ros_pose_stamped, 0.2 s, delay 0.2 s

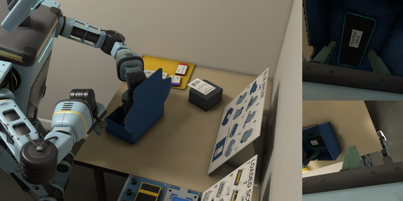R 345 -146 140, 14 22 -97, -49 -83 -26, 0. L 457 63 37, -7 3 -100, 86 -50 -7, 81. Base. Camera 628 -1142 1131, -6 77 -64, 100 8 0
right_pose: {position: {x: 0.3452, y: -0.1460, z: 0.1402}, orientation: {x: -0.956, y: 0.263, z: -0.036, w: 0.127}}
right_gripper: {position: 0.0000}
left_pose: {position: {x: 0.4574, y: 0.0626, z: 0.0374}, orientation: {x: -0.866, y: -0.498, z: 0.022, w: 0.029}}
left_gripper: {position: 0.0813}
base: {forward: 0.0000, left: 0.0000, turn_left: 0.000}

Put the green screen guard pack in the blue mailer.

right_pose: {position: {x: 0.3452, y: -0.1461, z: 0.1405}, orientation: {x: -0.956, y: 0.263, z: -0.036, w: 0.127}}
left_pose: {position: {x: 0.4763, y: 0.1090, z: 0.1201}, orientation: {x: -0.866, y: -0.498, z: 0.023, w: 0.030}}
base: {forward: -0.0001, left: 0.0000, turn_left: 0.000}
